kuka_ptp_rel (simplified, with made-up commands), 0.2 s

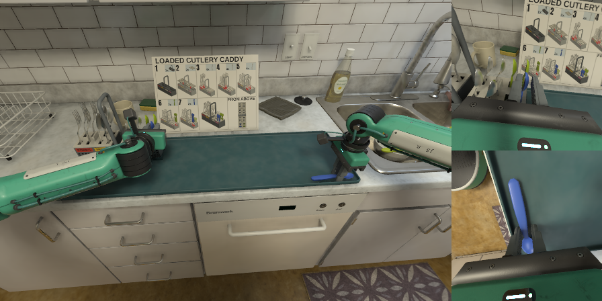R joints 82 63 -89 99 -95 84 -55, 581 -397 932, 0 -1 -100, 100 2 0, 18. L joints 70 46 -82 112 -2 -67 -98, 723 201 1046, 97 3 -23, 1 -100 -7, 17. Torso joints 646. Base. Head -3 41. Camera 140 -5 1445, 75 -4 -66, -6 -100 0

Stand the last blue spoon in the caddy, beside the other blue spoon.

R: PTP_REL {A1 0.08, A2 -0.17, A3 0.02, A4 -0.07, A5 0.03, A6 0.22, A7 0.11}
R: GRIP(15.3)
L: PTP_REL {A1 -0.02, A2 0.03, A3 0.00, A4 -0.05, A5 0.00, A6 0.08, A7 0.02}
